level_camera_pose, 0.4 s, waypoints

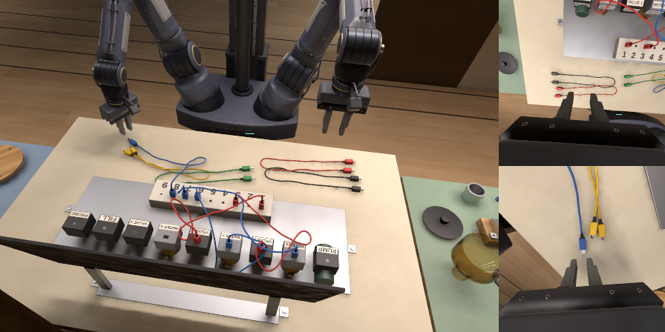R -392 740 801, -8 99 6, -59 0 -80, 18. L 229 544 605, 0 100 0, -99 0 14, 31. Base. Camera 797, 2 75 66, 100 -3 0
R402685450492599506441500420018 L557636401500600500401500514031 B500500500

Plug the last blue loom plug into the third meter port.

R402694450
